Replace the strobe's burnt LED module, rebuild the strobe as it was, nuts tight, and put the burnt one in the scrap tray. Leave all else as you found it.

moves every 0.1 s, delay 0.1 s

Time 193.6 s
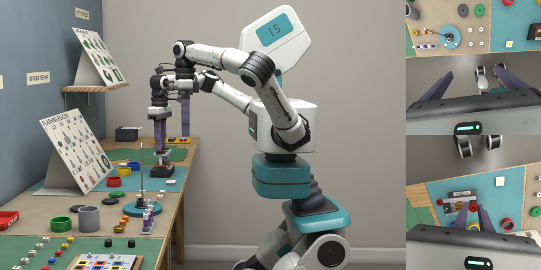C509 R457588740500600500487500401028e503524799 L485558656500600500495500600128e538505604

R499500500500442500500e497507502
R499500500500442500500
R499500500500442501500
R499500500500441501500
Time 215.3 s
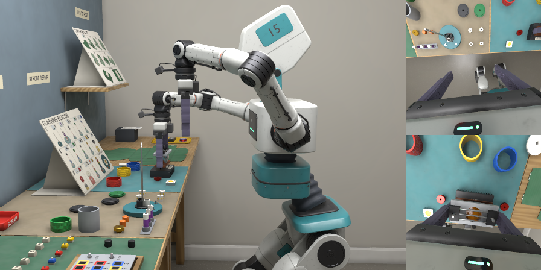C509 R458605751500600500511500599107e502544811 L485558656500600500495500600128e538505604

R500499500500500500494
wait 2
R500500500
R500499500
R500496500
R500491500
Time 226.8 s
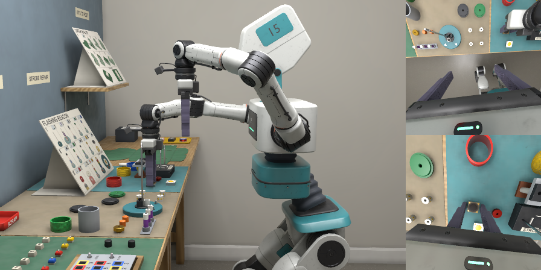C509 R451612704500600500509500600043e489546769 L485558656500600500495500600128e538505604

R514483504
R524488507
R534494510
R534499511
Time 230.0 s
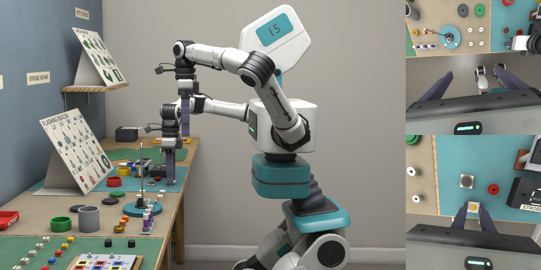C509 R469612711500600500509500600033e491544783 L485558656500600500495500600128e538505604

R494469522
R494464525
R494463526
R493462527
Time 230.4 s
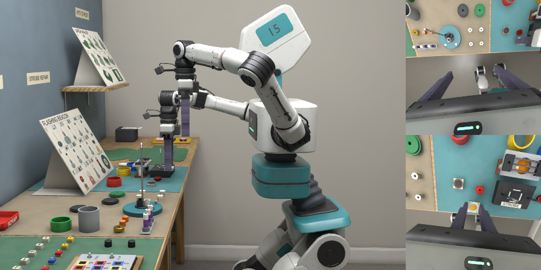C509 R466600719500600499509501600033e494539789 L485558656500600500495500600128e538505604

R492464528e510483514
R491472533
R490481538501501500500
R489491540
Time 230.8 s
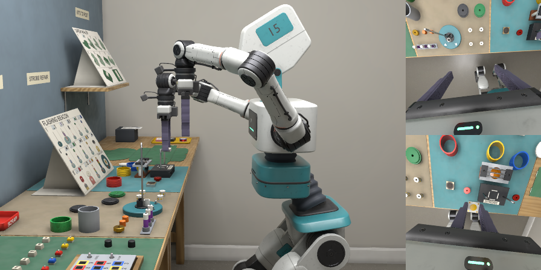C509 R462584734500600500509500600033e499533800 L485558656500600500495500600128e538505604

R489498538
R492502530
R495502520
R498501510
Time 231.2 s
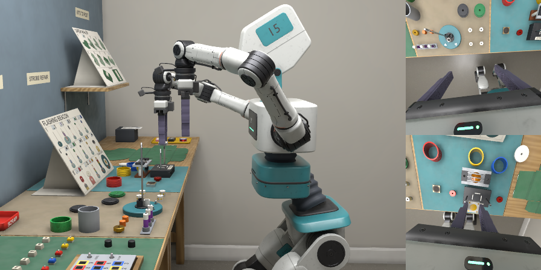C509 R458583748500600500510500600033e502535806 L485558656500600500495500600128e538505604

hold
hold
hold
R499507499
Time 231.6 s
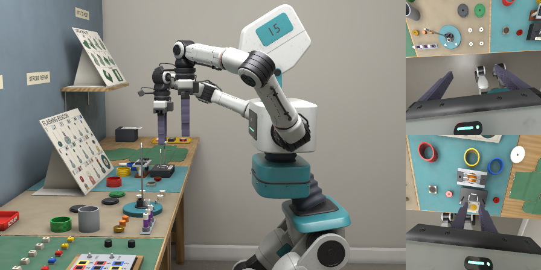C509 R458583751500600500510500600033e503535807 L485558656500600500495500600128e538505604

R499515499
R500523500
R500527500
R500530500e501510506
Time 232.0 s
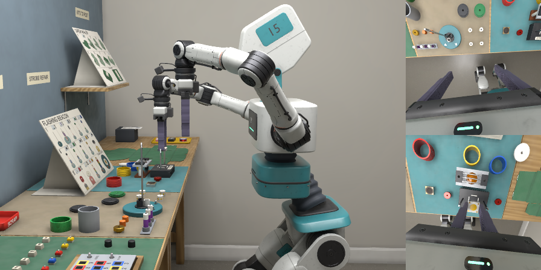C509 R458591751500600500510500600033e502538808 L485558656500600500495500600128e538505604

R500529500
R500523500
R500516500
R500508500
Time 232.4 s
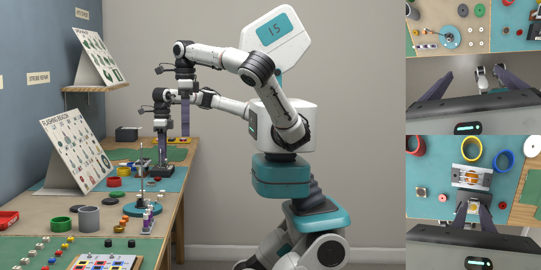C509 R458602751500600500510500600033e502542810 L485558656500600500495500600128e538505604

hold
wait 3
R500504500
R500508500
R500508501
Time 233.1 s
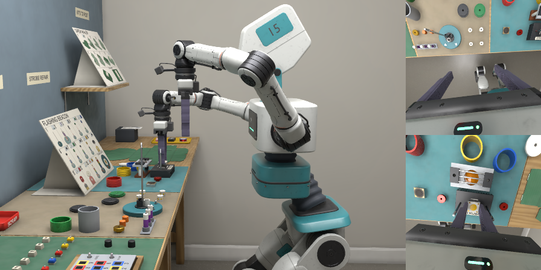C509 R458604750500600500510500600033e502544810 L485558656500600500495500600128e538505604

R500506500499500500500
R500504500
hold
hold
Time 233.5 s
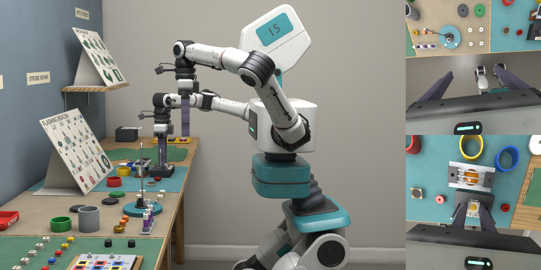C509 R458607751500600499510501600033e502545811 L485558656500600500495500600128e538505604

R500501500500500500510
R500501500500500500507
hold
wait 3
R500494500
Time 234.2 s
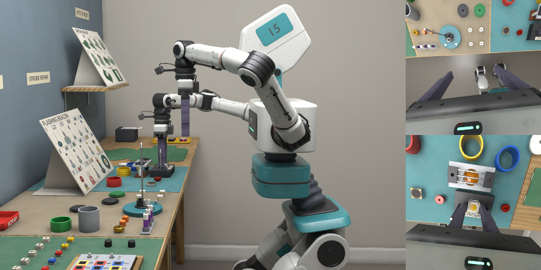C509 R458607751500600499510501600040e502545811 L485558656500600500495500600128e538505604

R500484500
R499472500
R500460500
R499455500
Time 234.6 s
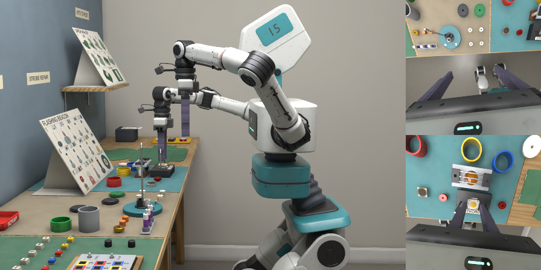C509 R458598751500600499510501600040e503543811 L485558656500600500495500600128e538505604

R498459499
R490475499
R477496498
R466513497501500500540e488502479
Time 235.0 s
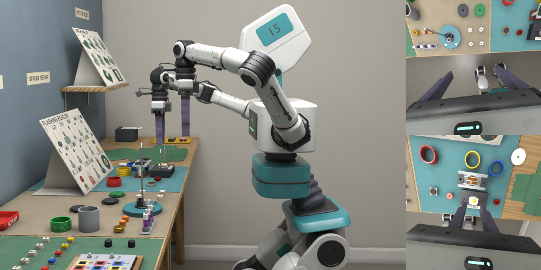C509 R453584750500600499510501600040e501536805 L485558656500600500495500600128e538505604

R462524496501500500540e487505476
R467525496500500501540e487510479
R475520497500500501540e491510485
R485512498500500501540
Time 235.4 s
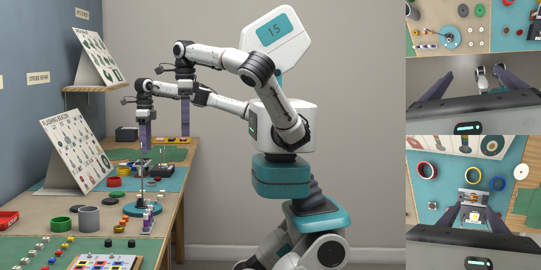C509 R439593748501600500510500600095e496539795 L485558656500600500495500600128e538505604

R493505499500500501533
hold
hold
hold
R501509500
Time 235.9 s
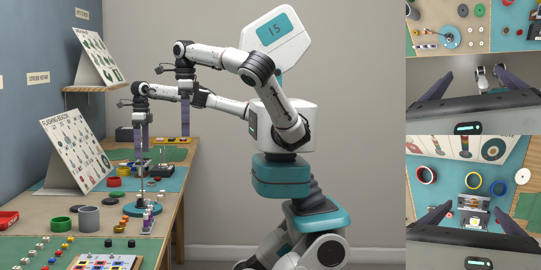C509 R437595748500600500510500600128e495540794 L485558656500600500495500600128e538505604

R501518500
R500527501500499500500
R500531501
R501531500
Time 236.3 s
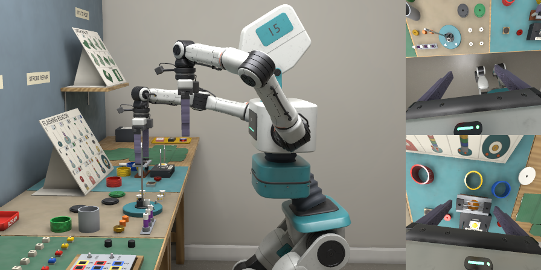C509 R437602748500600500509500600128e495543796 L485558656500600500495500600128e538505604

R500526500
R500519500
R500513500
R500506500
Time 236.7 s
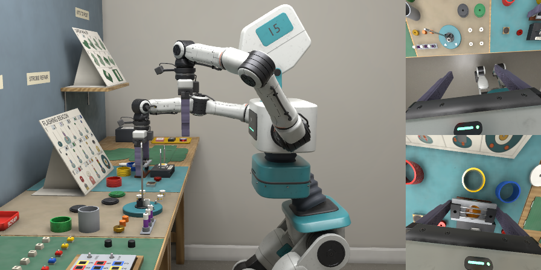C509 R437613748500600500509500600128e494549797 L485558656500600500495500600128e538505604

R500502500
hold
R500500500500500500494
hold
hold
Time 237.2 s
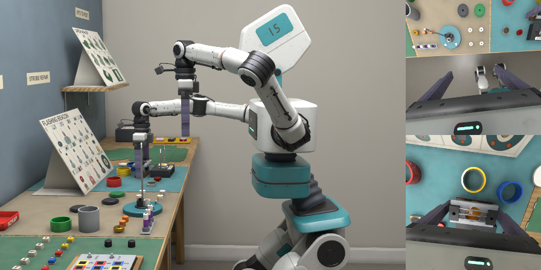C509 R437615748500600500509500600128e494549797 L485558656500600500495500600128e538505604

hold
R500500500500500500494
hold
R500500500500500500494
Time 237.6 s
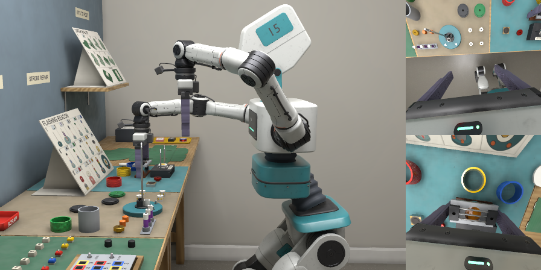C509 R437615748500600500509500600116e494549797 L485558656500600500495500600128e538505604

hold
R500500500500500500494
hold
R500500500500500500494
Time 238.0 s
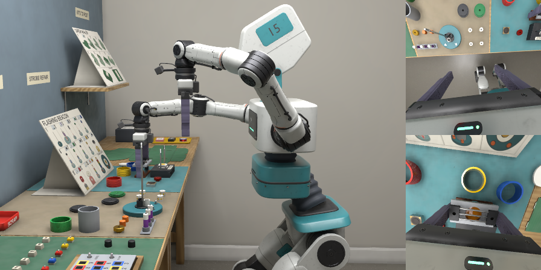C509 R437615748500600500509500600107e494549797 L485558656500600500495500600128e538505604

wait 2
R500494500
R500487500
R500480499
R500476500
R501475500
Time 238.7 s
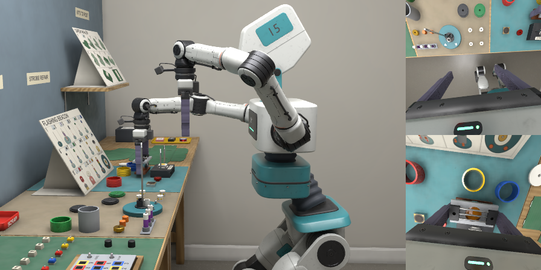C509 R437610748500600500509500600107e495547797 L485558656500600500495500600128e538505604

R503476500
R508476501
R513475501
R516471502
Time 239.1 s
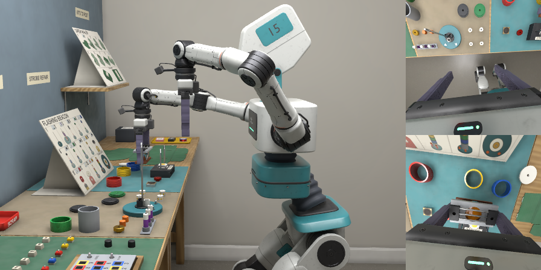C509 R439600748500600500509500600107e495543797 L485558656500600500495500600128e538505604

R518469502
R521473502
R523479503e509489511
R523488503e510491513
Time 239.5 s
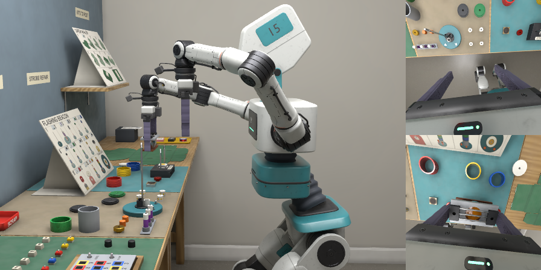C509 R447587749499600500509500600107e499537801 L485558656500600500495500600128e538505604

R522495502500501499500
R518499502
R513501501
R507501500500500500500
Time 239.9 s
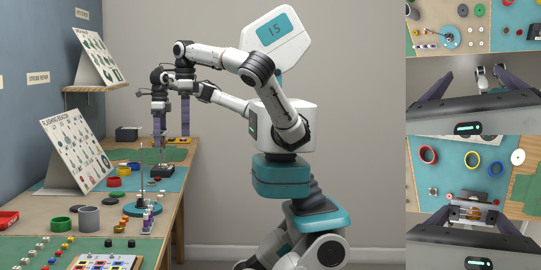C509 R456584751500600500510500600107e503535807 L485558656500600500495500600128e538505604

R502500500
hold
hold
hold
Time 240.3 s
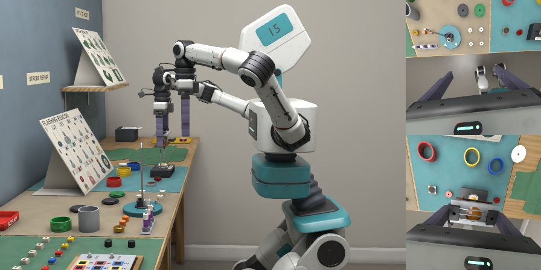C509 R458584751500600500510500600107e503535808 L485558656500600500495500600128e538505604

R500504500
R499507500
R499508500
R500506500
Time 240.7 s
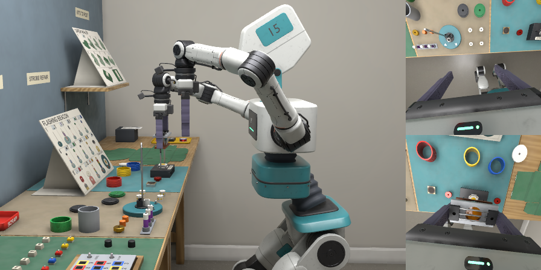C509 R458586751500600500510500600107e503536808 L485558656500600500495500600128e538505604

R501503500
hold
R500500500
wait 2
R500501500
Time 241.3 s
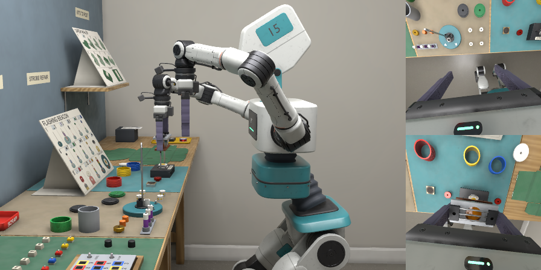C509 R458588751500600500510500600107e503537809 L485558656500600500495500600128e538505604

R500503500
R500504500
R500504500
hold
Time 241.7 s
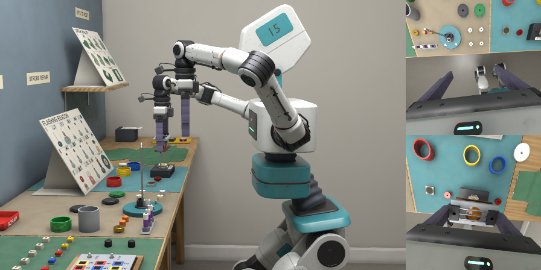C509 R458589751500600500510500600107e503537809 L485558656500600500495500600128e538505604

hold
hold
R500506500
R500513500
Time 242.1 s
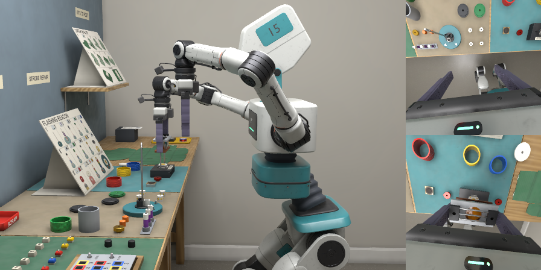C509 R458590751500600500510500600107e503538809 L485558656500600500495500600128e538505604

R500516500
R500516500
R500516500
R500516500
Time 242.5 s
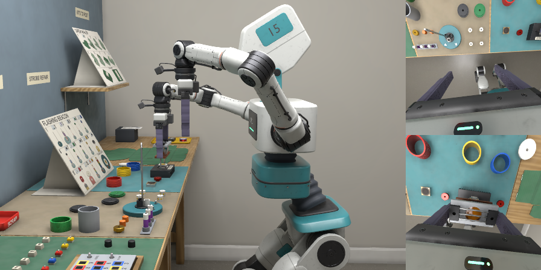C509 R458596751500600500510500600107e503541810 L485558656500600500495500600128e538505604

R500514500
R500511500
R500509500
R500507500
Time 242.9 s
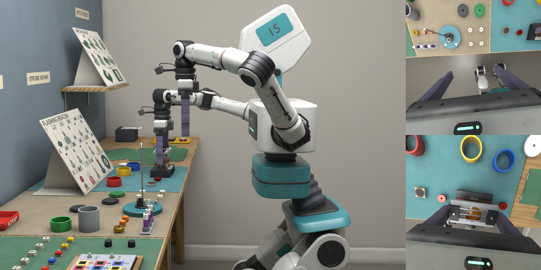C509 R458603751500600500510500600107e502544811 L485558656500600500495500600128e538505604

R500504500
hold
hold
R500501500500500500521
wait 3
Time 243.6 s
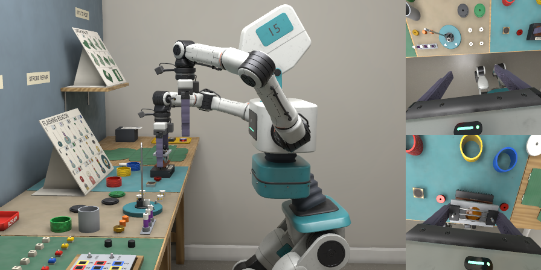C509 R458605751500600500510500600107e502545811 L485558656500600500495500600128e538505604

hold
hold
R500495500
R500487500
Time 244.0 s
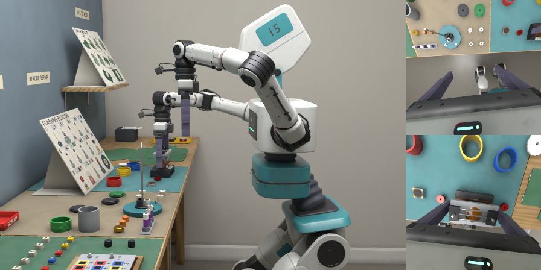C509 R458605751500600500510500600128e502544811 L485558656500600500495500600128e538505604

R500475500
R500464500e502483496
R500457498e501478492
R500457496
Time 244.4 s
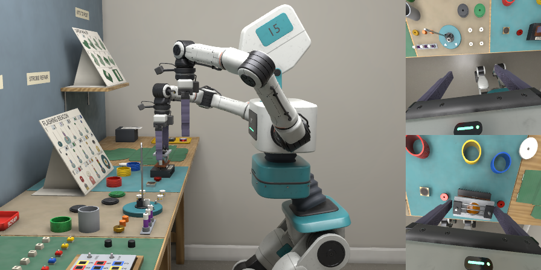C509 R458595751500600500510500600128e503540810 L485558656500600500495500600128e538505604

R499467488500497500500
R497482474500492500500
R496492461500488500460
R495498455501486500460
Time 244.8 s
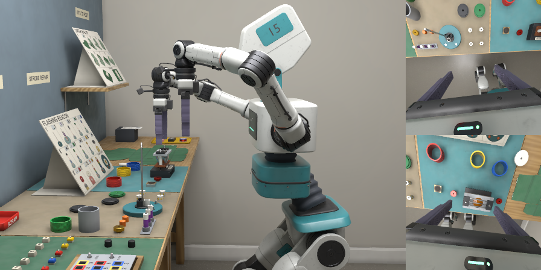C509 R457580745500600499504501600128e501533803 L485558656500600500495500600128e538505604

R495503456500487500460
R496508462500488500500
R498519474499492500460
R499534487499497501460
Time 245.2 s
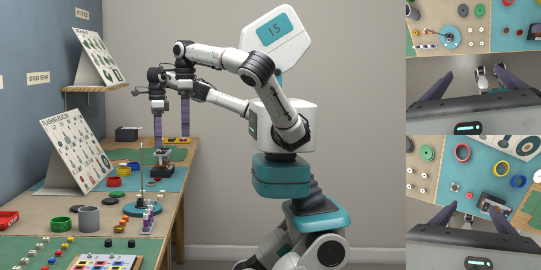C509 R455581726501600501484500599088e495533786 L485558656500600500495500600128e538505604

R499543496499499501460e497517507
R500544500500500500460
R500537501500500500463
R500527500
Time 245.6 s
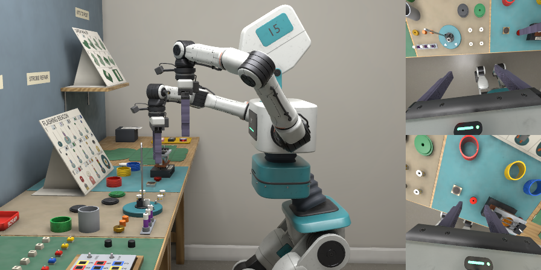C509 R455600723500600500481500598045e492542787 L485558656500600500495500600128e538505604

R500516500
hold
hold
hold
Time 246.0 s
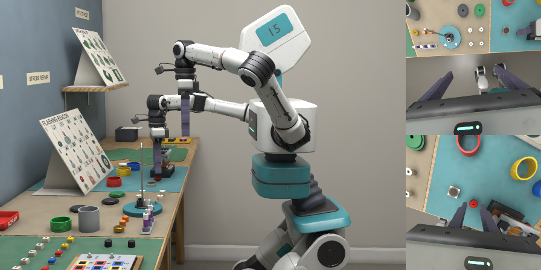C509 R455606722500600500481500598041e492544788 L485558656500600500495500600128e538505604

hold
R500506500
R500512500
R500514501
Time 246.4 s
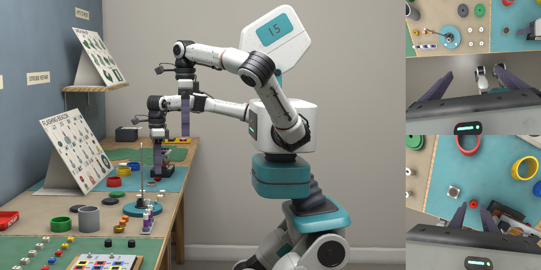C509 R455608722500600500481500598041e492544788 L485558656500600500495500600128e538505604

R499513500
R500511500
R500510500
R500506500
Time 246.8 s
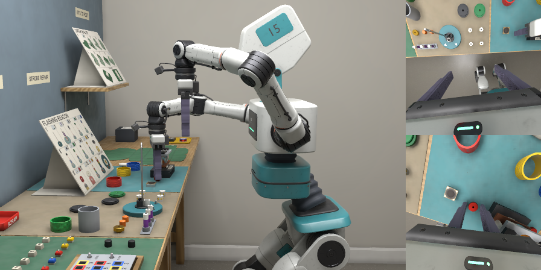C509 R455614723500600500481500598041e492548788 L485558656500600500495500600128e538505604

hold
hold
R500499500500501500460
hold
R500500500500500500500
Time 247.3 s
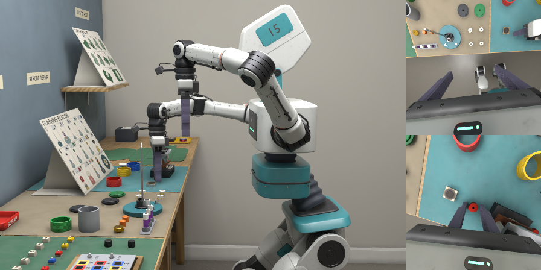C509 R455614723500600500482500598041e492548788 L485558656500600500495500600128e538505604

hold
hold
hold
R500491501500499500500
R500480502
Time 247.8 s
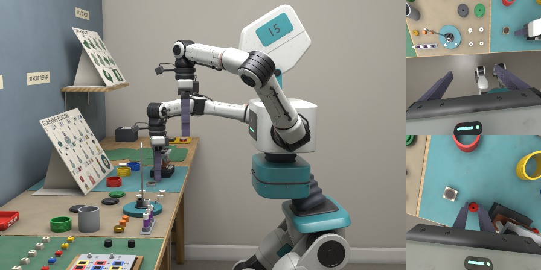C509 R455614723500600500482500598028e492548788 L485558656500600500495500600128e538505604

R500468503500499500500
R501459505500498500500
R500454506500497500500
R501453506500497499500
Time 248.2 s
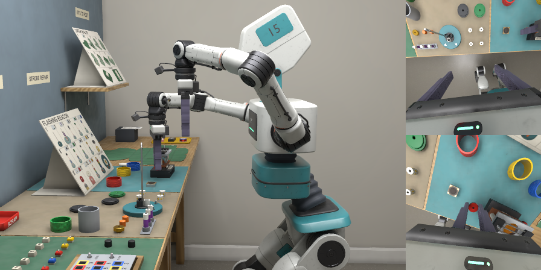C509 R455598724500600500479500598028e493540789 L485558656500600500495500600128e538505604

R502456511501495499500
R502462519501491500500e509481508
R502478529500486500500
R503494534500482500500
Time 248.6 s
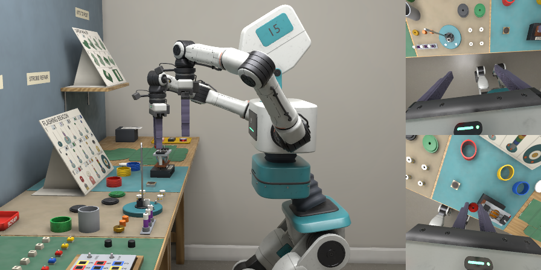C509 R456580731500600500468500595028e497533793 L485558656500600500495500600128e538505604

R502507525500488500500
R501513511500496500500
R500511503
hold
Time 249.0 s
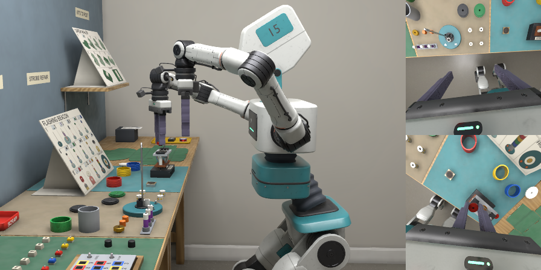C509 R457584740500600500454500589028e498536799 L485558656500600500495500600128e538505604

hold
hold
R500503500
R501506500
R500506500
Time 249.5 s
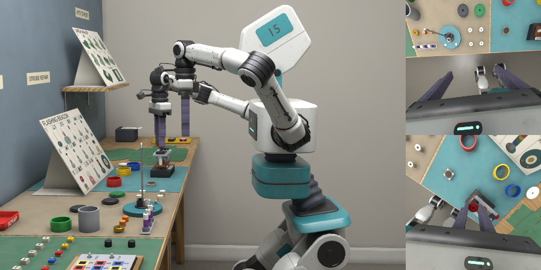C509 R457584740500600500455500589028e498536800 L485558656500600500495500600128e538505604

R500505500
R500505500
R500505500
hold
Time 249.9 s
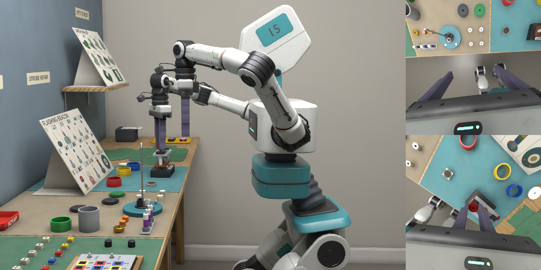C509 R457587740500600500455500589028e498537800 L485558656500600500495500600128e538505604

hold
hold
hold
R500501500500525500500
R500501500500549500500
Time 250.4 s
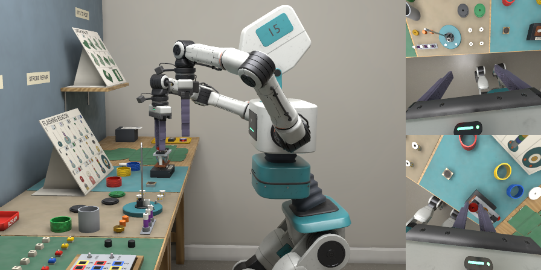C509 R457587740500600500459500591028e498538800 L485558656500600500495500600128e538505604

R500501500500557499500e502493500
R500501500500558499500
R500501500500558500500
R500501500500558500500
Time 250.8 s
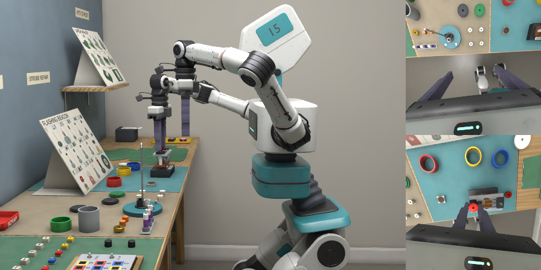C509 R457588740500600500544500590028e499535800 L485558656500600500495500600128e538505604

R500501500500558500500e503492500
R500501500500558500500
R500501500500558500500
R500501500500558500500
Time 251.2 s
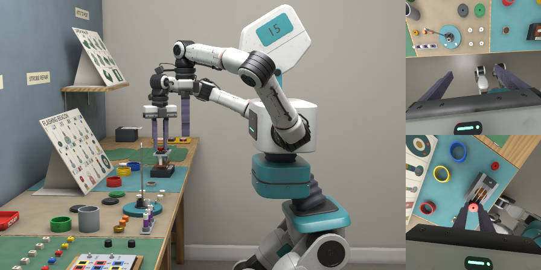C509 R457588740500600500599500512028e500532800 L485558656500600500495500600128e538505604

R500501500500558500500e503491498
R500501500500558500500
R500501500500558500500
R500501500500558500500
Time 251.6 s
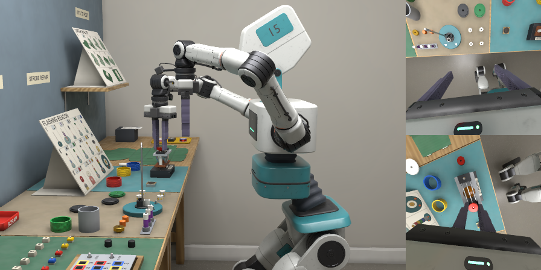C509 R457588740500600500579500439028e502529800 L485558656500600500495500600128e538505604

R500501500500558500500e504490498
R499501500500558500500
R499501500500558500500
R499501500500558500500
